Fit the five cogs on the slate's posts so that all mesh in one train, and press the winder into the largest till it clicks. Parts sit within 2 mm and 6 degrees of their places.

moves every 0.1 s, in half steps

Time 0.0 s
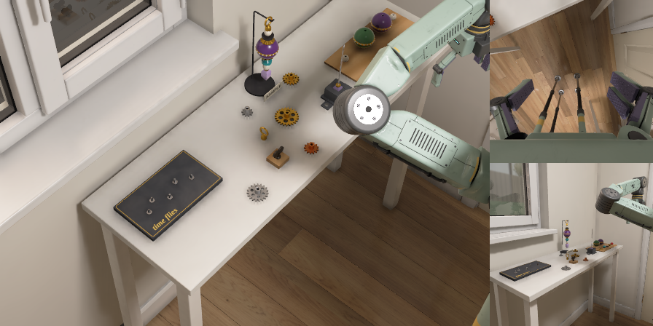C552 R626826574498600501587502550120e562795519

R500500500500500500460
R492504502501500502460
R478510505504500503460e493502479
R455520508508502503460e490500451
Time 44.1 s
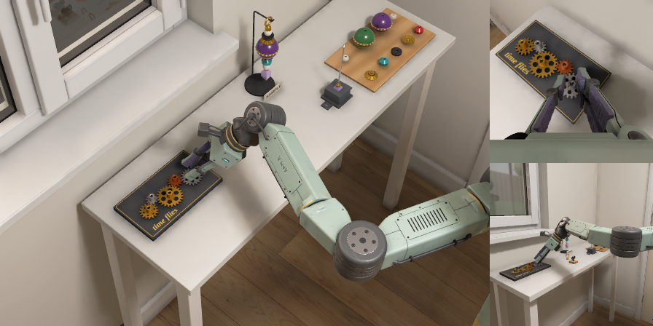C552 R476870541434575503504500600021e561831461

R504464500500488500500
R511470503500476500503
R528478510500466500500
R548488518500464500500
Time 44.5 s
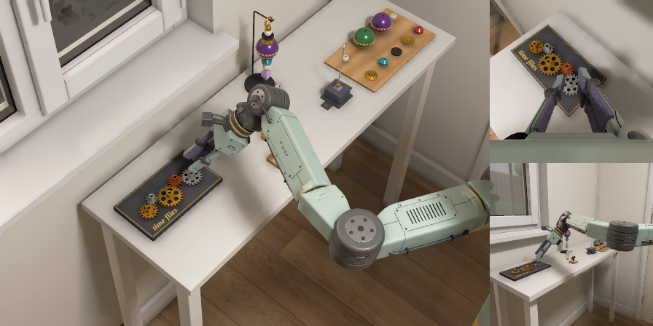C552 R479864542435576492488500599024e559827466

R569492527500464500500
R585496532500464500500e486480550
R585500532497464499500e488462554
R577500530497464499500e490452557
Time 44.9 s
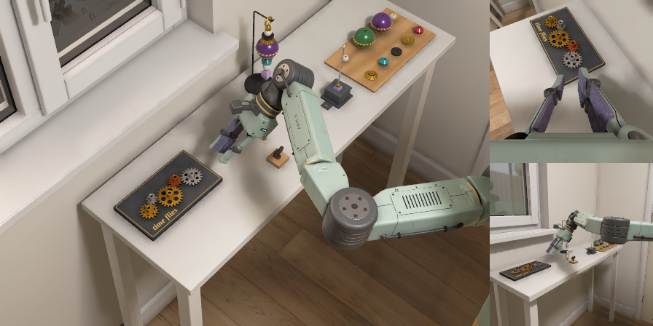C552 R496863548439575475462500592024e556822476

R573500527499464498500e493444565
R574502529499462498500e498446564
R579500531500464500500e502444569
R583500533500466500500e509438568
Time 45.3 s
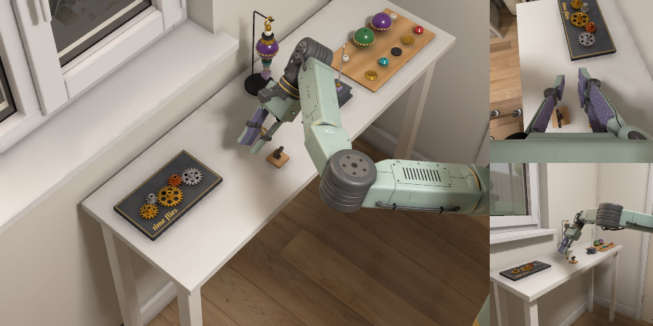C552 R513863555448575459438500579024e555810490

R579504531501470497500e512442566
R569506527501474497500e514452556
R548512518501484497500e512466539
R528516510e506486520
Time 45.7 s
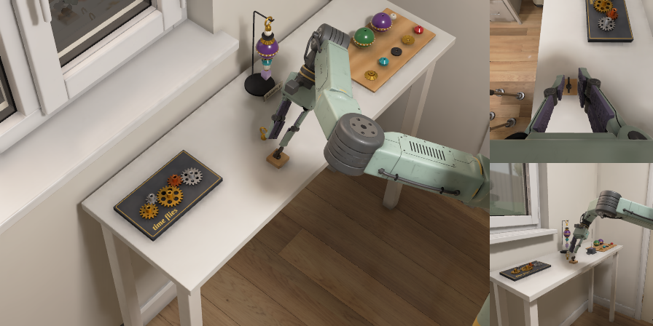C552 R527864560456575451425500566024e558800502

R512512505
R504504503
R501500502500500500500
R500500500
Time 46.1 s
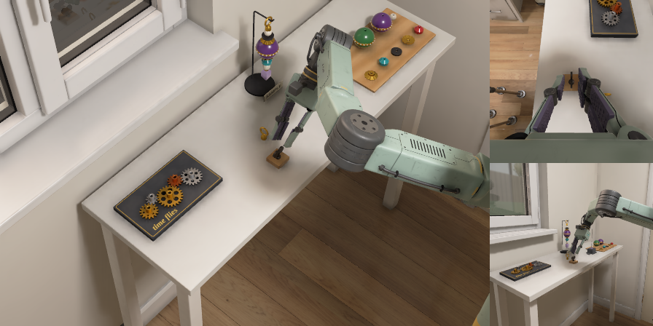C552 R529865561457575450425500566024e558799503

R499502498
R496514497
R495524496
R495526494
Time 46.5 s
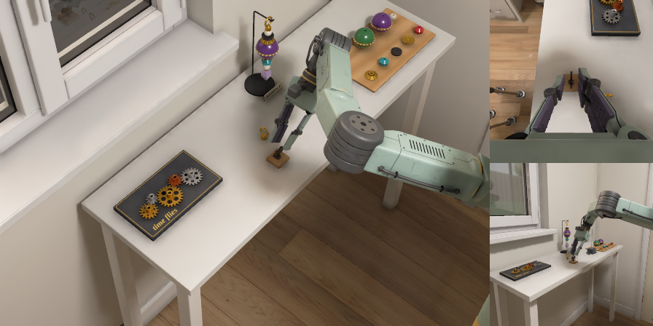C552 R529868560457575450425500566024e558801503

R495524494
R495520496
R498516496
R499510498
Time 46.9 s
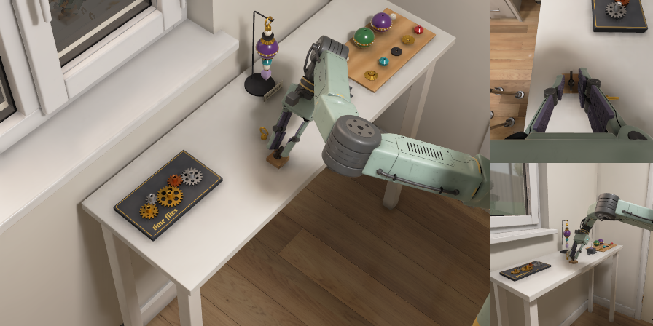C552 R528873559457575450424500566024e557803503

hold
hold
R500500500500502500476
hold
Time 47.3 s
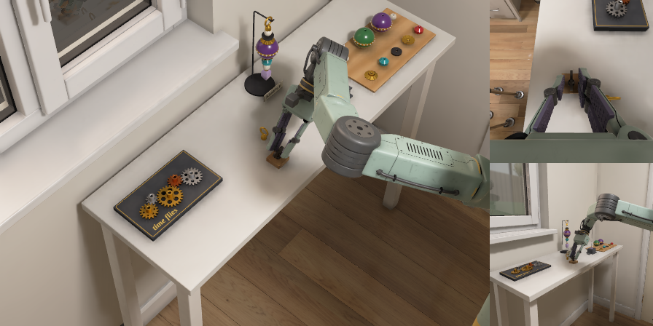C552 R528873559457575451425500566023e557803502

R500498500500500500500
hold
hold
R500502500
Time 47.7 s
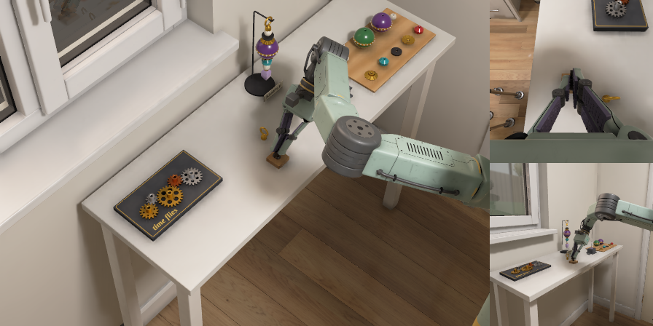C552 R528873559457575451425500566004e557803502

hold
hold
hold
hold
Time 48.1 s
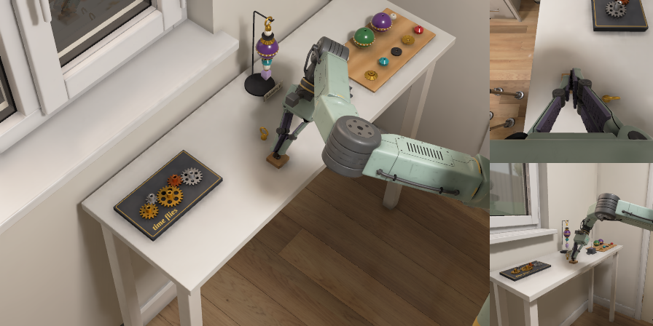C552 R528873559457575451425500566003e557803502

R500486500
R500468500500502500500
R494452497500506500500
R485450492498510501500
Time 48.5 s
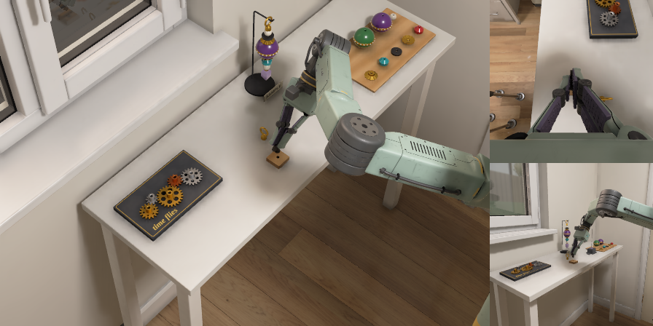C552 R527865559455575452427500569003e558799501

R458460479498512501500
R430476467498512501500
R413488455500512500500
R408496454501512502500
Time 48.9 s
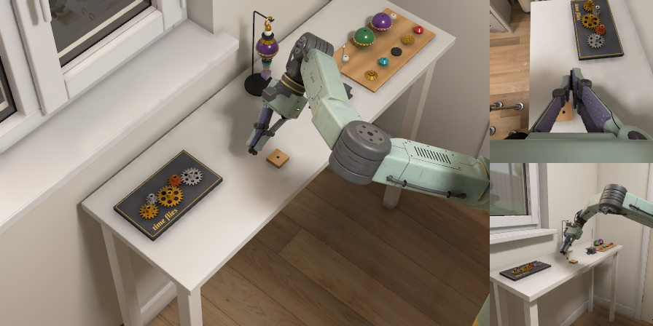C552 R511861551451575456433501575003e560796493

R408498454499512503500
R404500451499514503500
R405500453499514503500
R404500451499514503500
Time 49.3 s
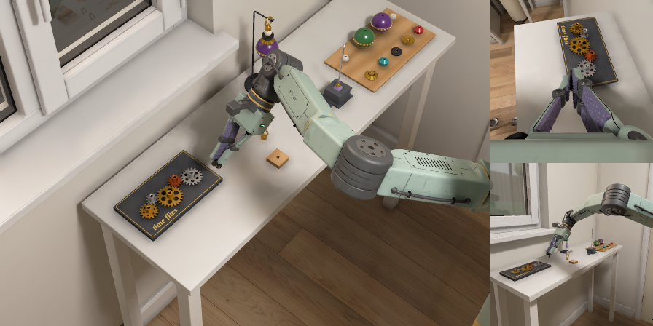C552 R491861541446574460441501581003e560797485

R405500453499514503500
R408502454499512503500
R417506458501510502500
R426508462501508502500
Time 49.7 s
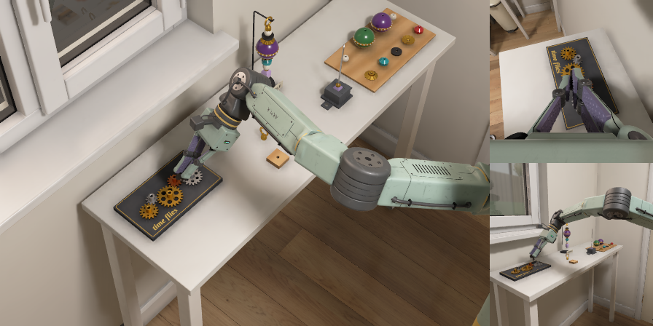C552 R471861531443574464447500585003e559801481

R448514473501506502500
R471518488
R488512495
hold
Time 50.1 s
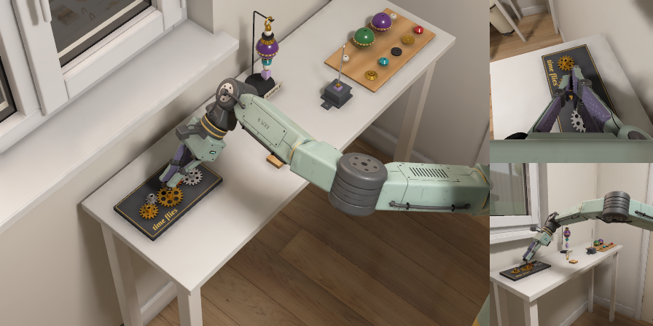C552 R465864528441573466449500586003e558804480

R501502502
hold
hold
hold
R500504500
